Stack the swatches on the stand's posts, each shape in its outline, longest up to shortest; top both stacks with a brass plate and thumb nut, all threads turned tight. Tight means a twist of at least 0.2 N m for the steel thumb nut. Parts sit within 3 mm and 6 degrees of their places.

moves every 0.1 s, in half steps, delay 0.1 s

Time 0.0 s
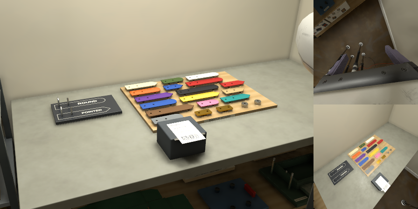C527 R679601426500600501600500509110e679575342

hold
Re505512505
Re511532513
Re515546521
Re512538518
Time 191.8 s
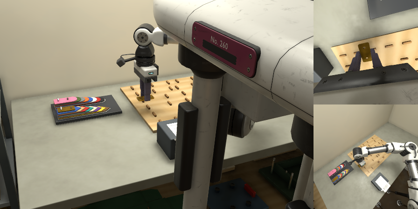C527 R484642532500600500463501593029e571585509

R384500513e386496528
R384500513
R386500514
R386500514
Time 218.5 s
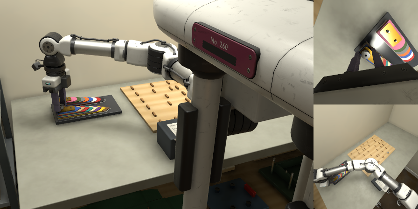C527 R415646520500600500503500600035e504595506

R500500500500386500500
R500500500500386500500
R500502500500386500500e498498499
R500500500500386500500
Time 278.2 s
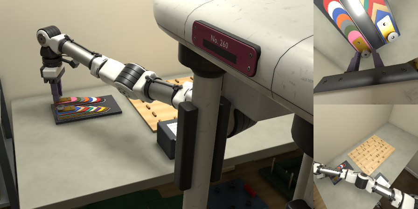C527 R409646538501600499498499400035e482608490

R498500501499458502500
R500500500500430500500
R500500500500408500500
R500500500500396500500
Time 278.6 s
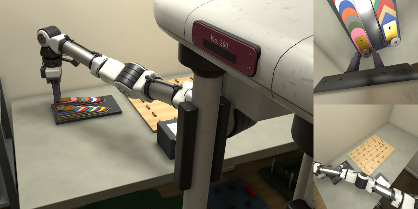C527 R408646538500600500533499406035e482607490

R500500500500392500500
R500500500500392500500
R500500500500392500500
R500500500498392499500
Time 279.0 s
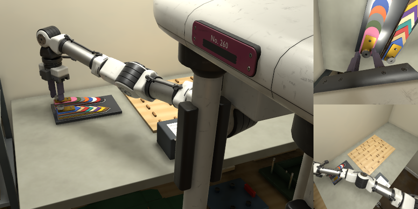C527 R408646538500600500589500455035e483607491

R500500500498394499500e507488506
R500500500500394500500
R502500501500392500500
R500500500498392499500
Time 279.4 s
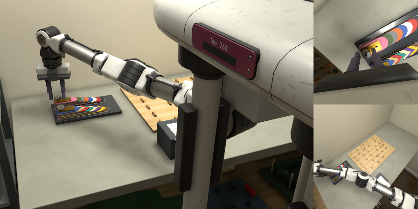C527 R408646538500600500595500530035e484606492

R500500500498392499500
R500500500500392500500
R500500500499392502500
R500500500500392500500
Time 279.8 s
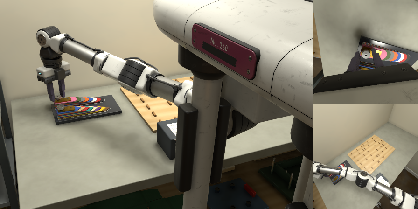C527 R408646538500600500547500588035e484605493

R500500500500392500500
R500500500500392500500
R500500500498392499500e502488501
R500500500498392499500
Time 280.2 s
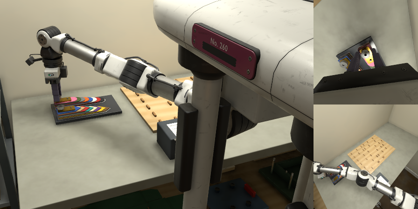C527 R408646538500600500472500596035e485604493

R500500500500394500500
R500502500500394500500
R500500500500392500500
R500500500500392500500
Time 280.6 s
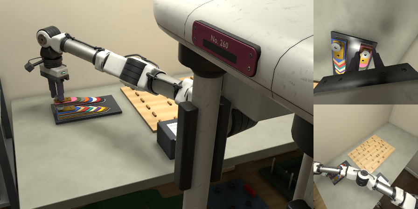C527 R408646538500600500413501550035e485603493

R500500500500392500500
R500500500500400500500e505492505
R500500500500414500500
R500498500500440500500
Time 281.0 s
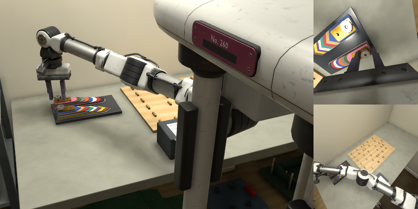C527 R408646538500600500402500479035e486602494

R500500500498472499500
hold
hold
R500500500499500502481
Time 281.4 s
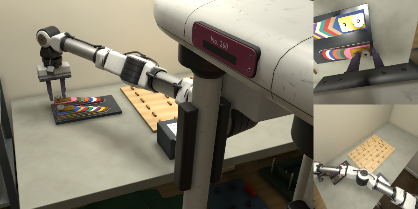C527 R408646538501600500408500460035e485601494

hold
R500500500500500500500
hold
hold
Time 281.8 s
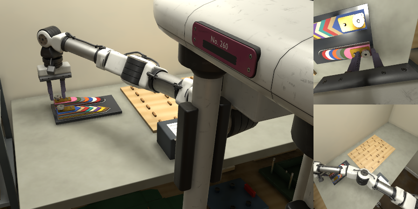C527 R408646539500600500408500460025e486602494

hold
R500500500500516500500
R500500500500542500500
R500500500500572500500
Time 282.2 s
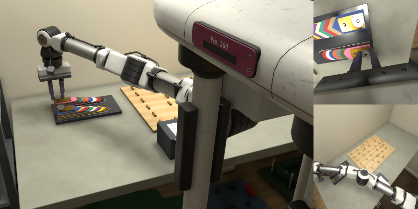C527 R408646539500600500405500467025e486602494

R498500499500594500500
R498500499502606501500
R498500499502608501500
R498500499500610500500
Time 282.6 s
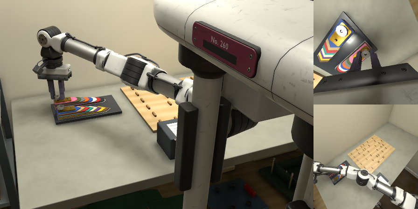C527 R409646539500600500406500534025e485604494

R498500499500610500500e495500496
R498500499500610500500
R498500499500610500500
R498500499500610500500
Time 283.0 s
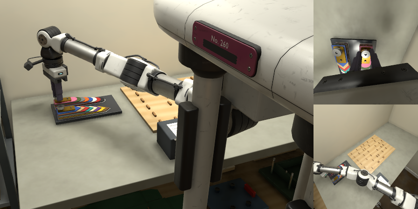C527 R409646538500600500457500590025e485604493

R496500501500610500500e495498495
R496500501502610501500
R496500501502610501500
R498500501502610501500
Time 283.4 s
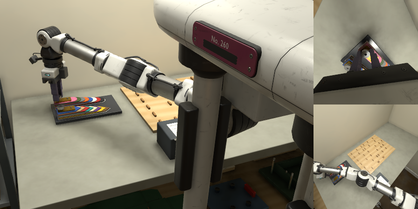C527 R409646538501600499534500594025e484605492

R498500501502610501500
R497500503502610501500
R497500503502610501500e499500498
R497500503502610501500
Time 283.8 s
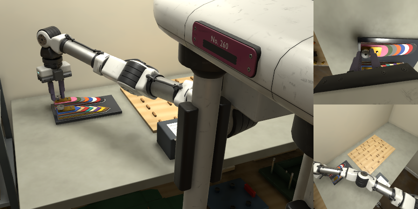C527 R409646538501600499590500543025e483606492

R497500503502610501500
R497500503502610501500
R499500504502610501500
R499500504502610501500
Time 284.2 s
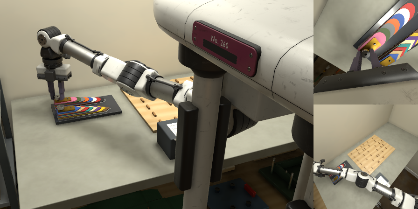C527 R408646538500600499594500466025e483607491

R499500504502610499500
R499498504502610499500e499498496
R499498502502610501500
R499498502502602501500
